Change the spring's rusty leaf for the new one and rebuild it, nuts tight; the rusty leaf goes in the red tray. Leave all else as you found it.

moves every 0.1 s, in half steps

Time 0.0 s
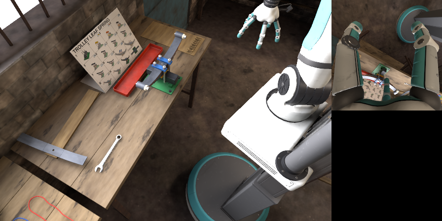C557 R605674474500600500428500431158t500410647i585472647m553573647r447573647l415472647e602549394

R501498497
R501504497
R501514497e500516500
R500530500e499532498
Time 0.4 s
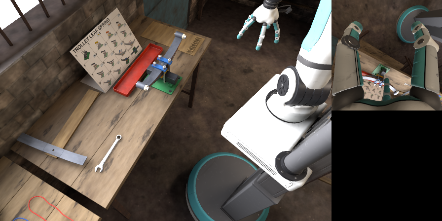C557 R605677474500600500428500431158t500410647i585472647m553573647r447573647l415472647e602550395

R500542500e500542500
R499550498e500544506
R501548497e499542504
R501540497e500540500
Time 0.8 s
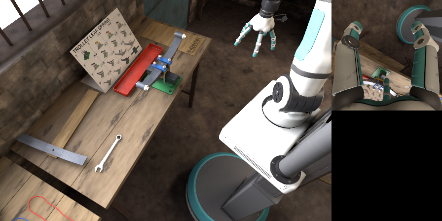C557 R605688474500600500428500431158t500410647i585472647m553573647r447573647l415472647e602560395

R501536497e499540498
R501538497e499540498
R500538500e500540500
R500538500e500540500
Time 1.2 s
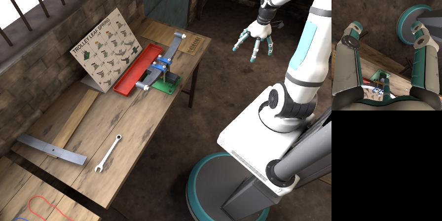C557 R605696474500600500428500431158t500410647i585472647m553573647r447573647l415472647e602569395

R501536497e499540498
R501530497e500538494
R501516497e499526492
hold
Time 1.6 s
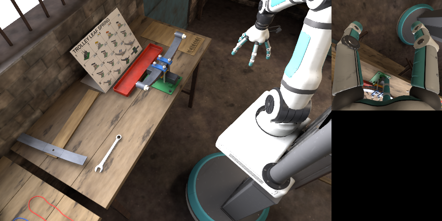C557 R605702474500600500428500431158t500410647i585472647m553573647r447573647l415472647e602576394

hold
R500500500
hold
hold
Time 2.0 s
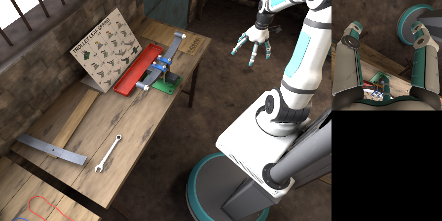C557 R605702474500600500428500431158t500410647i585472647m553573647r447573647l415472647e602576394

R485500493500506500500t500503500i497501500m498497500r502497500l503501500
R465500484500512500500t500507500i493502500m496494500r504494500l507502500
R439500476500518500500t500510500i491503500m494492500r506492500l509503500
R422498470500522500500t500511500i490503500m494492500r506492500l510503500
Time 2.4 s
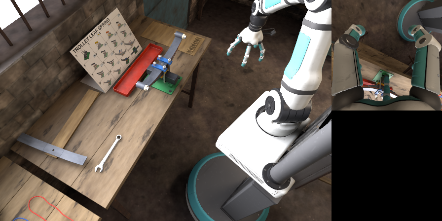C557 R595702471500600500421500439146t500419647i577475647m548566647r452566647l423475647e600576392

R410498465500526500500t500509500i490503500m494492500r506492500l510503500
R404500465501530502500t500506500i490503500m494492500r506492500l510503500
R401500464501530502500t500505500i490504500m494491500r506491500l510504500
R403502463501530502500t500505500i490504500m494491500r506491500l510504500
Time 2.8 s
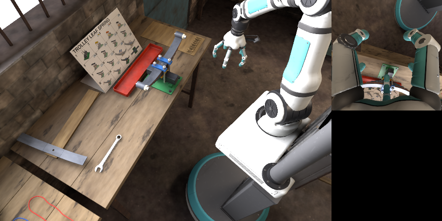C557 R573702463501600500409501458124t500428647i565479647m540556647r460556647l435479647e594574388

R403500463499530503500t500506500i490504500m494491500r506491500l510504500
R403500463499530503500t500507500i490503500m493491500r507491500l510503500
R401500464500530500500t500508500i489503500m493491500r507491500l511503500
R401500464500530500500t500509500i489503500m493491500r507491500l511503500
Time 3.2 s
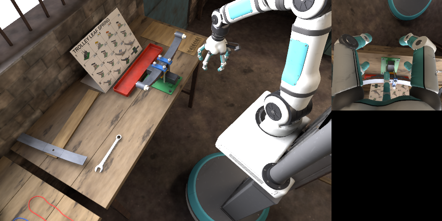C557 R551702456501600501402501480101t500436647i553483647m533545647r467545647l447483647e588575386

R404500465499530503500t500509500i489504500m493491500r507491500l511504500
R404500465499530503500t500509500i489504500m493491500r507491500l511504500
R404500465499530503500t500509500i489504500m493490500r507490500l511504500
R404500465499530503500t500509500i488504500m493490500r507490500l512504500
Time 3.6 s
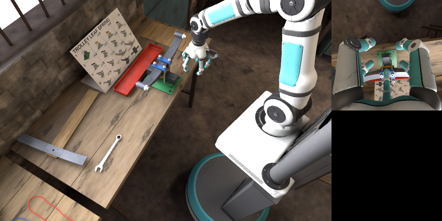C557 R529703448501600500400501503076t500448647i541487647m525534647r475534647l459487647e581576387

R404500465501530502500t500510500i489503500m493490500r507490500l511503500
R403500463501530502500t500511500i494502500m497495500r503495500l506502500
R403500463499530503500t500511499i495501499m497496499r503496499l505501499
R406500465499530503500t500511499
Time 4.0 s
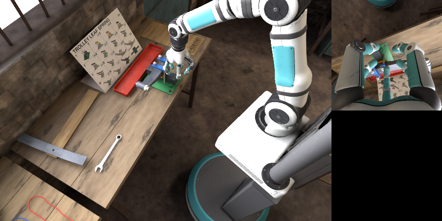C557 R507703440501600500404501526055t500461647i532490647m520527647r480527647l468489647e571579388

R411500469501530502500t500504499i493502498m496494498r504494498l507502498
R421500472501526502500t500511496i481506492m489484492r512484492l519506492
R442500478499518503500t500501500i501500500m500501500r500501500l499500500
R463498485499512503500t500501501i501500501m500501501r499501501l499500501
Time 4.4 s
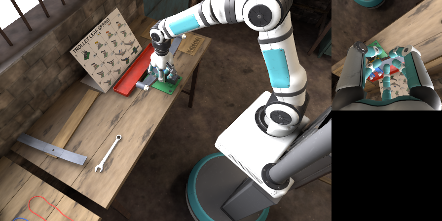C557 R491704435501600500410500543038t500468645i523492644m514520644r486520644l477492644e562583388

R485498493t500498502i510497504m506509504r494509504l490497504
R497498499
hold
hold
hold
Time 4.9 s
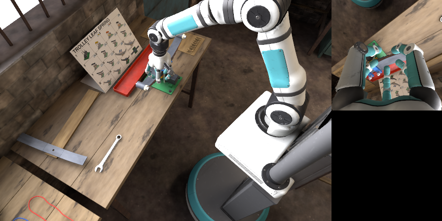C557 R489703434500600500410500544049t500467646i530490646m519526646r481526646l470490646e561584388

hold
R506496500
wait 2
R504498501
hold
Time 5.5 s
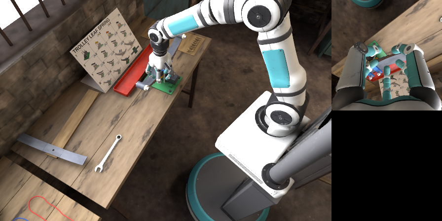C557 R490703434500600500410500544049t500467646i530490646m519526646r481526646l470490646e561584388

hold
B502503504
B507511517
B515521533
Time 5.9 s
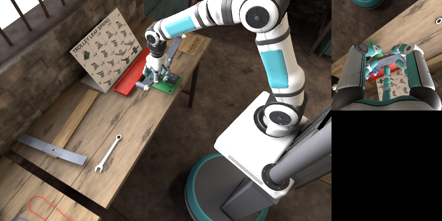C557 R484703430499600500409499541049t500467646i530490646m519526646r481526646l470490646e558584386

B521531548
B525539558
B527542564
B527541563
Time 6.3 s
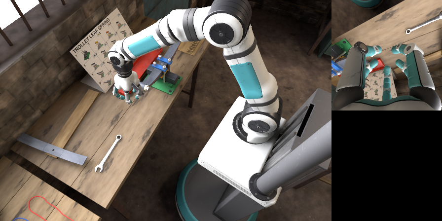C557 R451703401500600500403500523049t500467646i530490646m519526646r481526646l470490646e534584373

B524536556
B519529545
B512519530
B505508513
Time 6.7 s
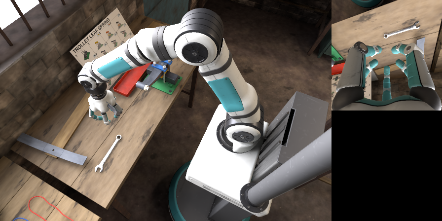C557 R433703378500600500401500512049t500467646i530490646m519526646r481526646l470490646e517584359

hold
hold
hold
hold
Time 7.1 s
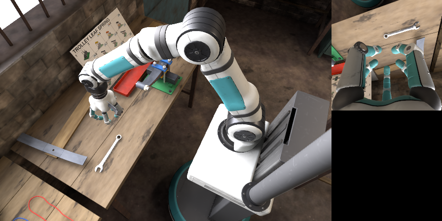C557 R434703379500600500401500512049t500467646i530490646m519526646r481526646l470490646e517584359

hold
hold
hold
R503516501
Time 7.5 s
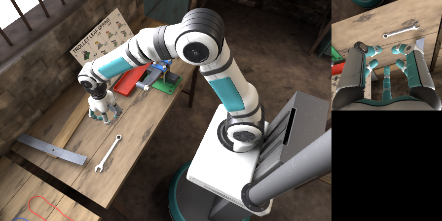C557 R434704379500600500401500512049t500467646i530490646m519526646r481526646l470490646e516584358

R503536501
R503562503
R503582503
R504596505
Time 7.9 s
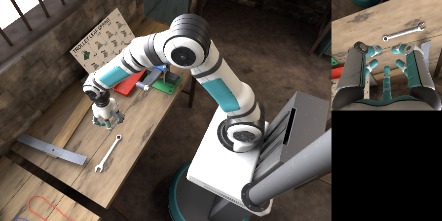C557 R434719379500600500401500512049t500467646i530490646m519526646r481526646l470490646e510589360

R504602505
R505604502500502500500
R505602502
R503596503
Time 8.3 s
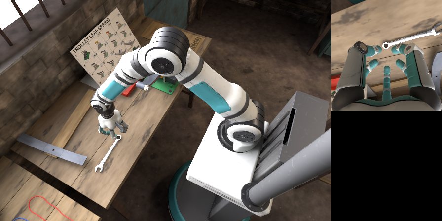C557 R434743380501600500401501513049t500467646i530490646m519526646r481526646l470490646e498600363

R503586503
R503564503
R505540502
R504518501
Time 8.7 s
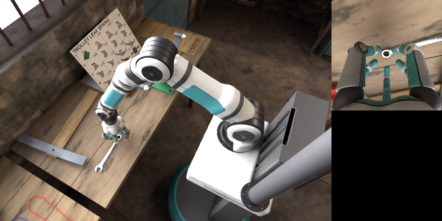C557 R434756380501600500401501513049t500467646i530490646m519526646r481526646l470490646e491609366

hold
hold
R503498501
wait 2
R503512503
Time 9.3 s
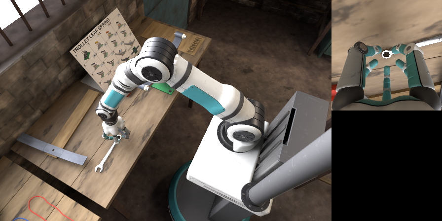C557 R434756380500600500401500513049t500467646i530490646m519526646r481526646l470490646e491609366

R504524505
R501526504
R501520502
R503510501
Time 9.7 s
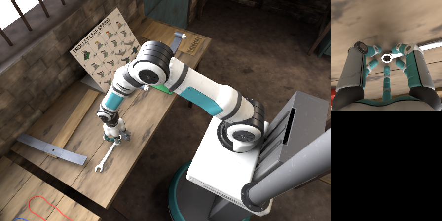C557 R434762381500600500401500513049t500467646i530490646m519526646r481526646l470490646e489613367

R504502501
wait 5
R502498499
hold
hold
hold
Rt500503500i497501500m498497500r501497500l503501500
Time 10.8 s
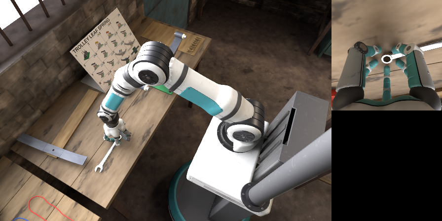C557 R434762381500600500401500513049t500467646i530490646m519526646r481526646l470490646e488614367

Rt500506500i494502500m496495500r504494500l506502500
Rt500509500i491503500m494492500r505492500l509503500
Rt500511500i489504500m494491500r507491500l511504500
Rt500511500i492503500m494491500r506491500l510503500
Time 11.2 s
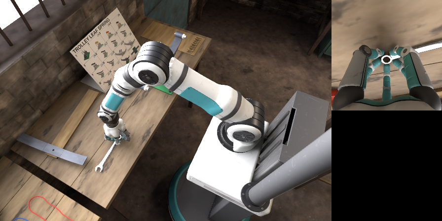C557 R434762381500600500401500513030t500478646i522492647m513520647r487518647l479493647e488614367

Rt500501498i496502497m498496497r502497497l504501497
Rt500504496i488505492m494490492r506492493l510503492
Rt500510492i480507486m489483486r511485487l519507486
Rt500512492i480508486m489483487r511484487l520507486
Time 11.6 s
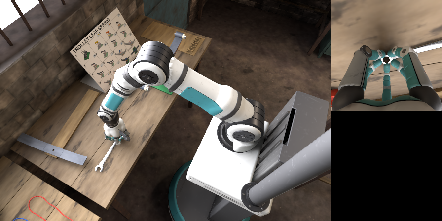C557 R434762381500600500401500513021t500481644i518491644m510517644r490515644l481493645e488614367

Rt500512494i480509488m490482489r511484489l522508487
hold
Ri481510489
Rr510484489
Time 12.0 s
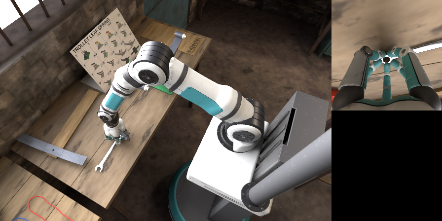C557 R434762381500600500401500513021t500482644i518491645m509517644r490515644l481493645e488614367

hold
hold
Ri482511488m492482489r509483489
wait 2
R500492500
R502484499
R503470501i482512487m493481488
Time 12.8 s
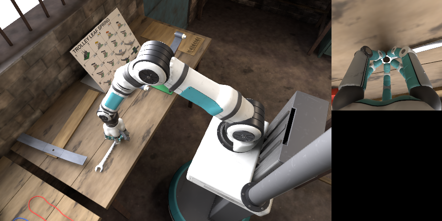C557 R434760381500600500401500513021t500482644i518491645m509517644r490515644l481493645e489613366

R503460501
R503458501i482513487r507482489
R503464501
R503478501
